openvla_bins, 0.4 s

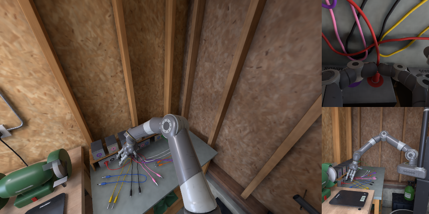R -261 410 913, -20 78 60, -79 22 -56, 0, tips 0 -9 158, 30 96 175, 0 14 159, -30 96 175. Base. Camera 846, 0 -87 -49

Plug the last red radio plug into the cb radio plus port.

128 128 128 128 128 128 31 128 116 130 128 145 116 128 137 131 128 145 116 128 128 128
